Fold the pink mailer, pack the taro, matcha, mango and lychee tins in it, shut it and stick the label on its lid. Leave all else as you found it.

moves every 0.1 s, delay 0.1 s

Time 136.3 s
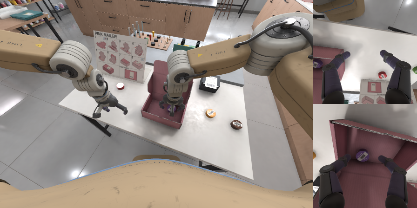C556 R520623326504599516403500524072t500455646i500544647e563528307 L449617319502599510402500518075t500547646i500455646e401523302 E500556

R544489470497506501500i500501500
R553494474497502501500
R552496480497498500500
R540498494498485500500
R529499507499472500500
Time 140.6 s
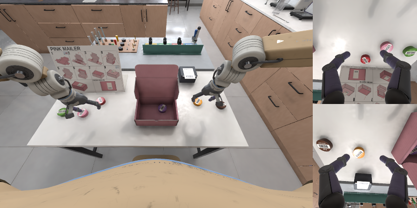C556 R565618339500598521400500496076t500454646i500546647e604523297 L408618324495598520402500478076t500547646i500454646e373527282 E500556

R511510522503503500500e493506505 L452509509503486501500
R505513516e492510506 L468515512502492502500
R501509507e495509504 L486511509502497502500
R501502501501500500500 L497503502501499501500
L501498498
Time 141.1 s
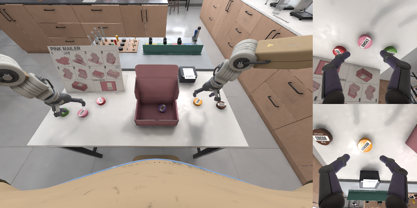C556 R570623350500597525400500500076t500454646i500546647e603527299 L386624330489597523409500458076t500547646i500454646e367531273 E500556

hold
hold
hold
L502499499
R501499499 L504498499
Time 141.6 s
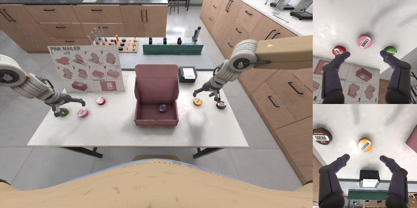C556 R570623350500597526400500500076t500454646i500546647e603527299 L386623330489597523409500458076t500547646i500454646e367531273 E500556

hold
hold
R501502499 L501501500
R501516502 L499515502
R500530504t500504500i500496500 L498529504t500496500i500504500
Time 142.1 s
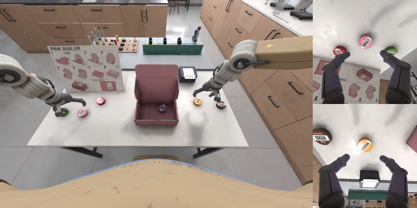C556 R570624350500597526400500500076t500454646i500546647e603527299 L387624330489597523409500458076t500547646i500454646e367532274 E500556

R500534505i500494500 L498534505i500506500
R501530504i500497500 L498530504i500503500
R501526502t500504500i500494500 L499525502t500496500i500506500
R501521501t500505500i500494500 L499520501t500495500i500506500
R501512501t500512500i500488500e497515500 L500511501t500488500i500512500
